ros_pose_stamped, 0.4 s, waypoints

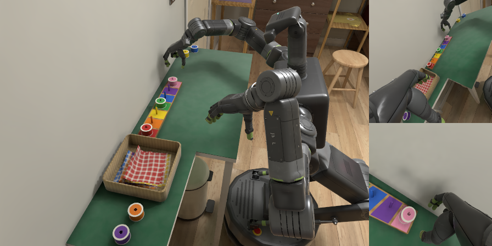R 611 -243 921, 0 0 -100, 100 -8 0, 62, tips 15 8 124, 24 85 125, 7 85 125, -10 40 66, -22 39 60. L 286 336 1083, 0 0 -100, -86 52 0, 96, tips 15 12 123, 21 -106 124, 4 -106 125, -13 -107 122, -28 -104 102. Base. Camera 290 914 1598, 17 -73 -67, -97 -23 -1
right_pose: {position: {x: 0.6106, y: -0.2433, z: 0.9205}, orientation: {x: 0.735, y: 0.679, z: 0.001, w: 0.001}}
right_gripper: {position: 0.0621}
right_thumb: {thumb_x: 0.0151, thumb_y: 0.0082, thumb_z: 0.1242}
right_index: {index_x: 0.0241, index_y: 0.0853, index_z: 0.1254}
right_middle: {middle_x: 0.0066, middle_y: 0.0852, middle_z: 0.1249}
right_ring: {ring_x: -0.0099, ring_y: 0.0403, ring_z: 0.0660}
right_little: {little_x: -0.0217, little_y: 0.0390, little_z: 0.0597}
left_pose: {position: {x: 0.2862, y: 0.3356, z: 1.0829}, orientation: {x: 0.492, y: -0.871, z: 0.001, w: 0.002}}
left_gripper: {position: 0.0960}
left_thumb: {thumb_x: 0.0151, thumb_y: 0.0120, thumb_z: 0.1231}
left_index: {index_x: 0.0211, index_y: -0.1057, index_z: 0.1242}
left_middle: {middle_x: 0.0040, middle_y: -0.1062, middle_z: 0.1253}
left_ring: {ring_x: -0.0125, ring_y: -0.1069, ring_z: 0.1215}
left_little: {little_x: -0.0281, little_y: -0.1044, little_z: 0.1022}
base: {forward: 0.0000, left: 0.0000, turn_left: 0.000}

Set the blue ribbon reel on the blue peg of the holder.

right_pose: {position: {x: 0.5994, y: -0.4114, z: 0.9149}, orientation: {x: 0.788, y: 0.616, z: 0.000, w: 0.002}}
right_gripper: {position: 0.0624}
right_thumb: {thumb_x: 0.0152, thumb_y: 0.0083, thumb_z: 0.1243}
right_index: {index_x: 0.0241, index_y: 0.0855, index_z: 0.1254}
right_middle: {middle_x: 0.0065, middle_y: 0.0854, middle_z: 0.1250}
right_little: {little_x: -0.0215, little_y: 0.0390, little_z: 0.0598}
left_pose: {position: {x: 0.2864, y: 0.3348, z: 1.0831}, orientation: {x: 0.492, y: -0.871, z: 0.001, w: 0.002}}
